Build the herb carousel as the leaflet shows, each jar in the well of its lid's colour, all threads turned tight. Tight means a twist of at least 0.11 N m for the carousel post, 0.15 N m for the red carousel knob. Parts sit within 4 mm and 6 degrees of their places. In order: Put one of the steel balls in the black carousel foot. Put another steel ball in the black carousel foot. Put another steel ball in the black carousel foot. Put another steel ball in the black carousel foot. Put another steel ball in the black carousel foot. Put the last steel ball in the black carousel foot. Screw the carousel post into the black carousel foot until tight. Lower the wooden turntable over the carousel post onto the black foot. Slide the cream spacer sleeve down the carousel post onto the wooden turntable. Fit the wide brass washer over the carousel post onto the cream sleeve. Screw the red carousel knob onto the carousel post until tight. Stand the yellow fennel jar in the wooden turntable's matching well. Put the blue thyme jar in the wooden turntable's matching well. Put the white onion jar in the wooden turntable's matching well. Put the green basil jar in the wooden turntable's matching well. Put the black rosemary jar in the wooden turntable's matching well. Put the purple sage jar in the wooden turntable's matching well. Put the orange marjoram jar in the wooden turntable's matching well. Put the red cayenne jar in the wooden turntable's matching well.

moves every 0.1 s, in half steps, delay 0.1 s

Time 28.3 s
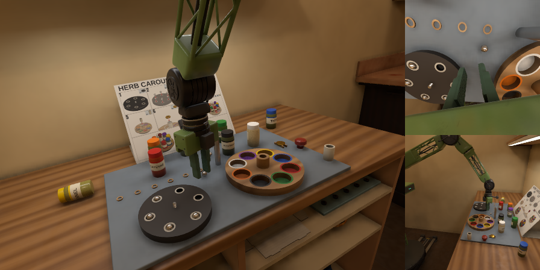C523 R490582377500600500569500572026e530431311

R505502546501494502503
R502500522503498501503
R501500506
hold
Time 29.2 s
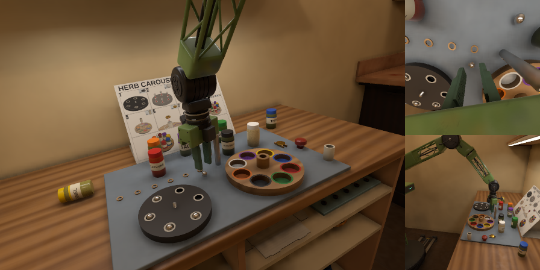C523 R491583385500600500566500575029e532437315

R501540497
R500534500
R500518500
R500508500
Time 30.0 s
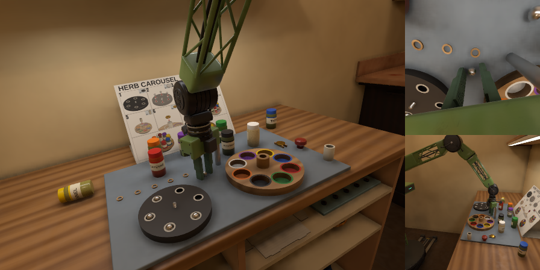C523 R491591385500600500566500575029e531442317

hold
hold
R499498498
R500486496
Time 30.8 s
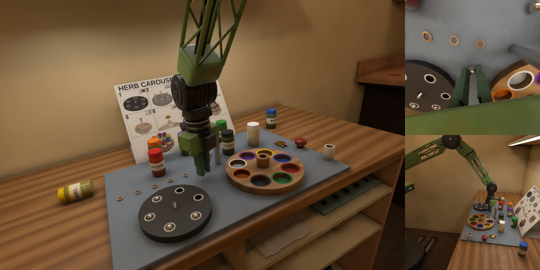C523 R491586379500600500566500575015e531437315

R486484403
R487492409
R491500426
R494514455
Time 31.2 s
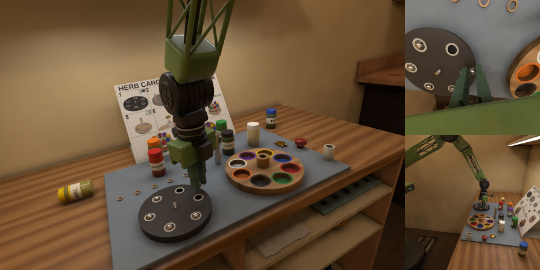C523 R488583360500600501566500575015e526425305

R498524480
R499518494
hold
hold
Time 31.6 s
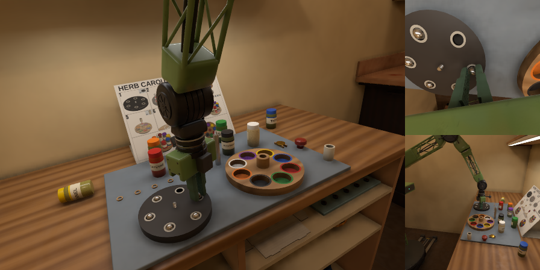C523 R488586355500600500566500575015e524426304

hold
R500502500500500500506
hold
hold
hold
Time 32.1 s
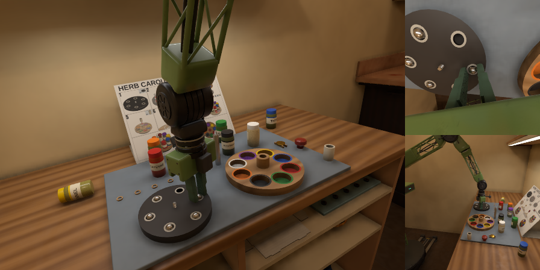C523 R488586355500600500566500575021e524426304

hold
hold
R500484500500498500500
R501466502500494500500
R501440509500490500500
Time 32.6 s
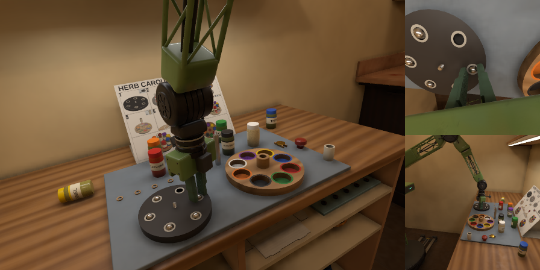C523 R488585355500600500566500575021e524425303

R503422521500486500500
R506420541500484500500
R509428562498482501503
R512452582497482499500
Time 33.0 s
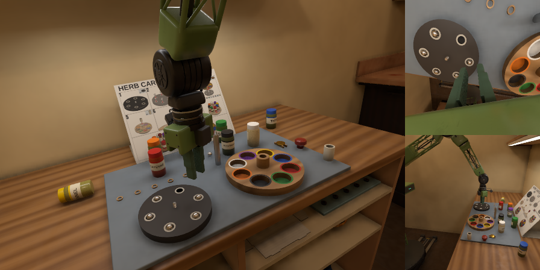C523 R488568362500600500557500582021e530415301

R515468594500482500504
R513484599500484500500
R516492600500486500500
R514496601502486499500
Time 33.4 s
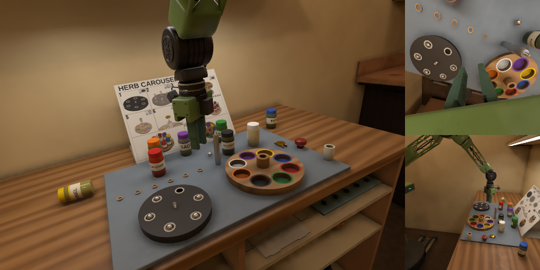C523 R491562379500600499547501588025e535420307

R514498601502484499500
R512510598501484502503
R514526589501484502500
R511544573500484500500
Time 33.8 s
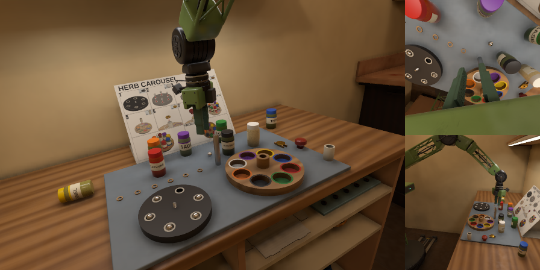C523 R494563403500600499535501594028e539437320

R506558557502484499500
R505570539503484501500
R503570521501486502500
R501556509500490500500
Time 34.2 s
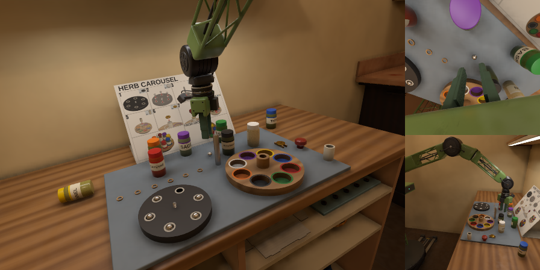C523 R495574414500600499525501597028e539450325

R499542503502494499500
R499518498
hold
hold
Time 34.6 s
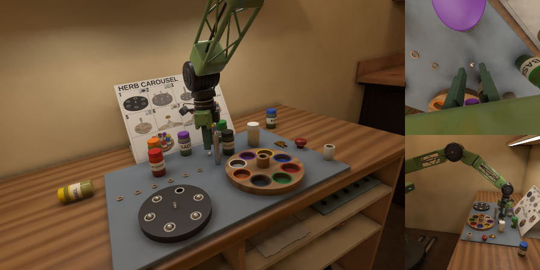C523 R496583415500600500520500598028e539457328

R500500500
R500504500
R501516497
R502530496
R501536497
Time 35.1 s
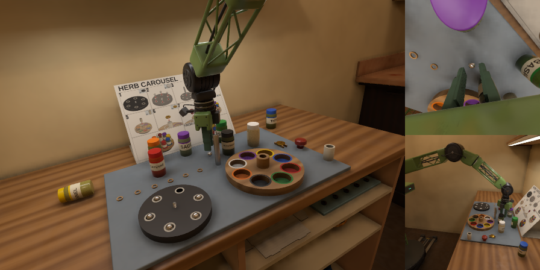C523 R496584415500600500520500598028e538458328

R500534500
R500520500
hold
hold
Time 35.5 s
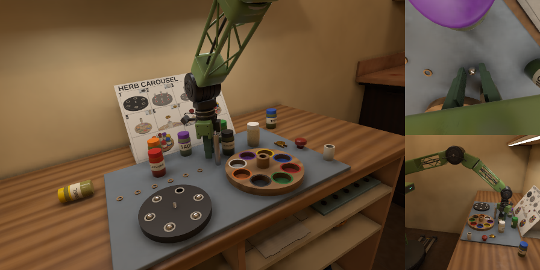C523 R496591414500600500520500598028e538462329

R500500500500500500484
hold
hold
hold
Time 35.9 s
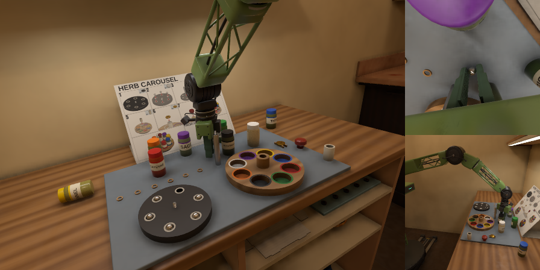C523 R496591414500600500520500598015e538462329

R500498500
R500486500
R499468498
R497448490
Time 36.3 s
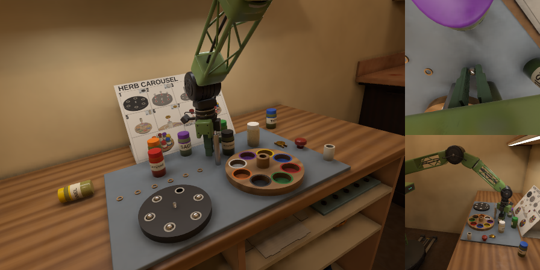C523 R496589414500600500520500598015e538461329

R490440476
R478458448
R468484424
R461502409
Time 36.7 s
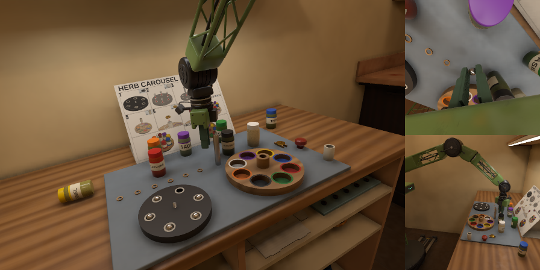C523 R493579406500600500520500598015e537450324

R458504404
R460504403
R460504403
R460504403
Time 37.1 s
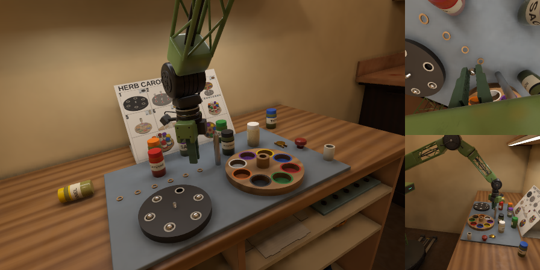C523 R484580385500600500520500598015e529439315

R458506404
R465510418
R474514438
R487524466
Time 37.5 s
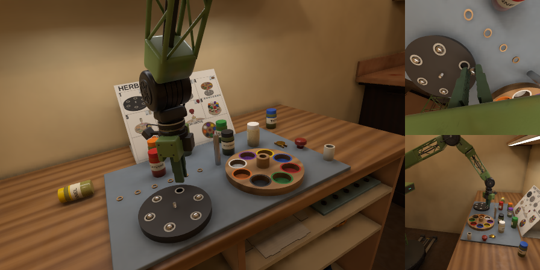C523 R476582366500600500520500598015e521431306

R496530489
R501522497
R500506500498500501500
hold
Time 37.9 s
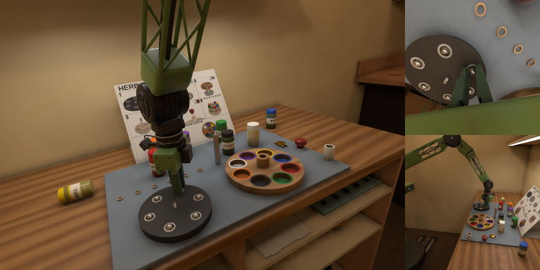C523 R475587363500600500520500598015e519433305

hold
R500502500500500500506
hold
hold
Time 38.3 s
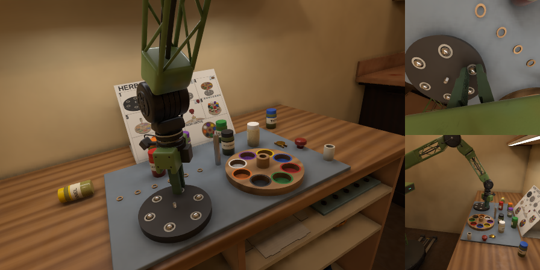C523 R475586364500600499520501598021e519434305

hold
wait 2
R500490500500492500500
R503478501500482500500
R510464513500466500500
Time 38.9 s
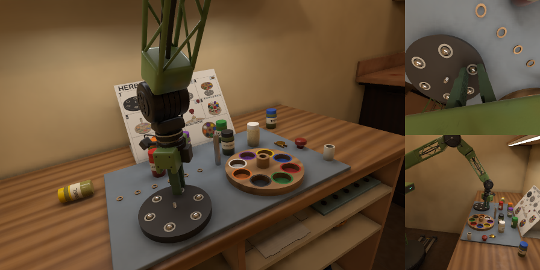C523 R475586364500600499517501598021e519433305

R521460527500452500504
R534460545500442500500
R542460554500436500506
R543460560500432500500
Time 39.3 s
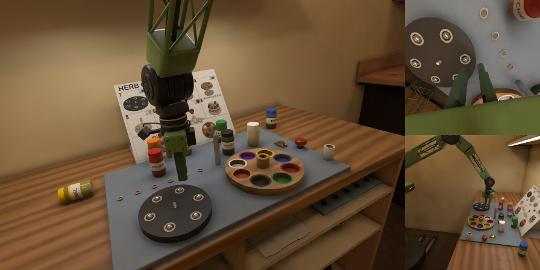C523 R479578369500600499484501599025e524429306

R544460562500432500500
R546460561500432500500
R546462561501432502505
R543462560501432502500
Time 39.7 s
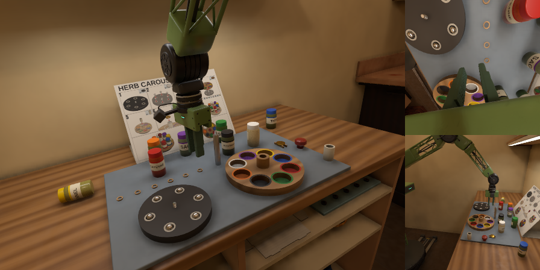C523 R490568384500600499433501574029e535426311

R545462559502434499500
R540464555502438499500
R536468548500446500500
R525478534500462500500
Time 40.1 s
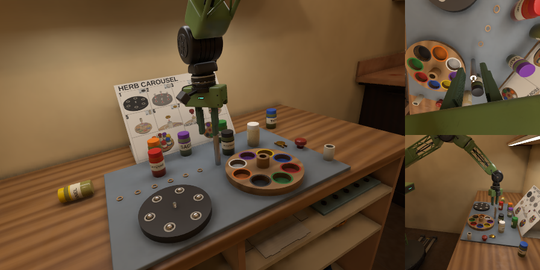C523 R498560395500600500408500540032e541426314

R515488521500476500503
R507494508500488500500
hold
R500500500
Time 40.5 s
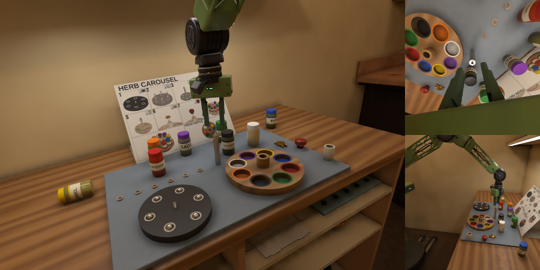C523 R502557400500600500402500520035e544426316

hold
hold
hold
R500516500
R500538500
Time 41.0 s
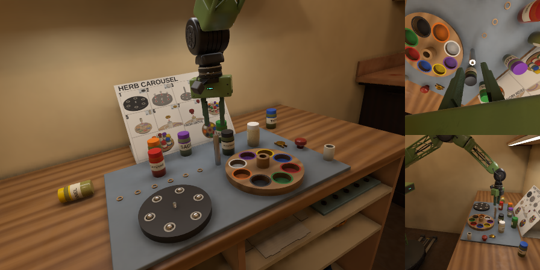C523 R502557400500600500402500520035e544426316

R499568498
R499584498
R499574498
R499550498
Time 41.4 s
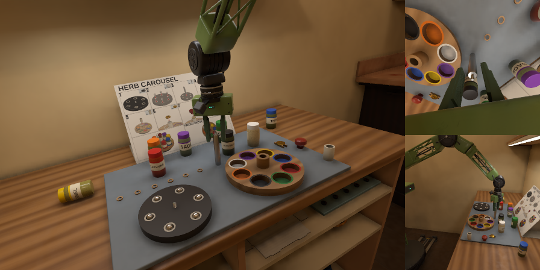C523 R502572400500600499402500520035e542434320

R499520498
R500506500
hold
hold
R500500500500500500465
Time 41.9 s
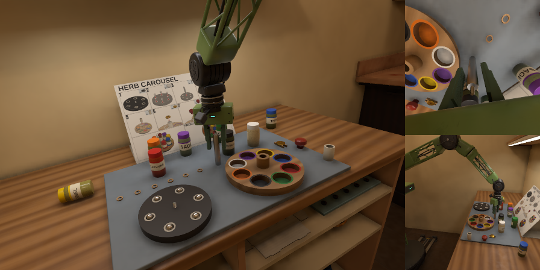C523 R502577400500600500402500520035e541438321

hold
hold
hold
hold
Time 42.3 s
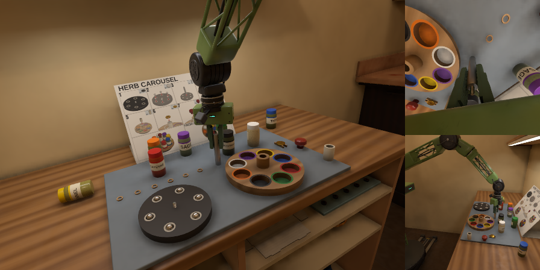C523 R502577400500600500402500520017e541438321

hold
R500498500
R499486498500496500500
R496476493500492500500
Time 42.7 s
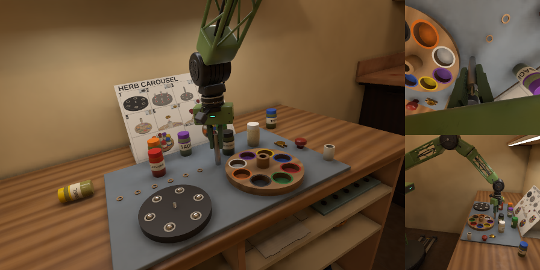C523 R502576400500600500402500520017e541438321

R485470472500486500500
R472472449500480500500
R460474430500476500500
R456480419500474500500
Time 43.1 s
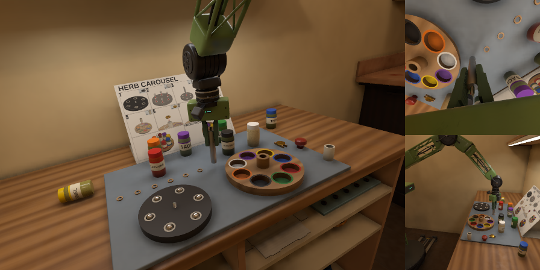C523 R497570390500600500400500505017e538429315

R453484414500472500500
R452484412499472498500
R452482412499474498500
R450484413498474501500
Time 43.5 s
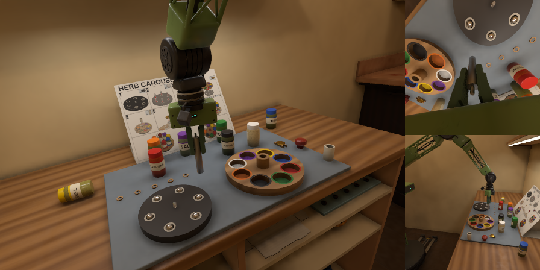C523 R488567373500600500401500487017e532422307

R451482415498472501500
R454484416500474500500
R460494426500476500500
R470502443498478501500
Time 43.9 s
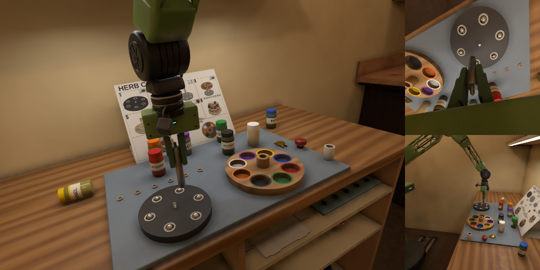C523 R478564355500600501405500468017e525414296

R481516469498484501500
R492524486500490500500
R497518495500494500500
hold
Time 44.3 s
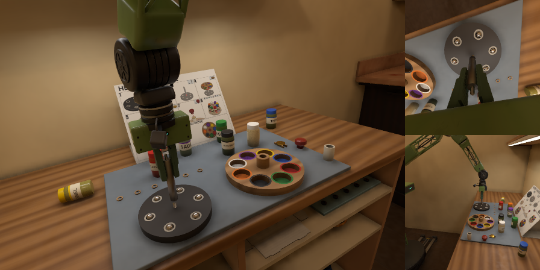C523 R474567349500600500409500457017e520413292

hold
hold
hold
R499502503
R499506503
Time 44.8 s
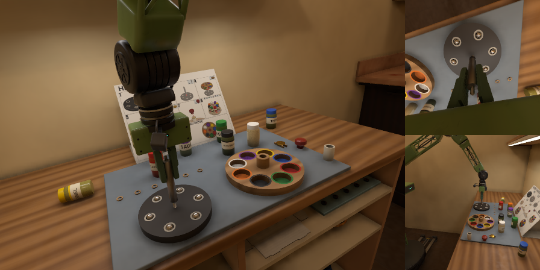C523 R474567349500600500410500457017e520414292

R498510501499500498500
R500508500
R500508500
R500510500
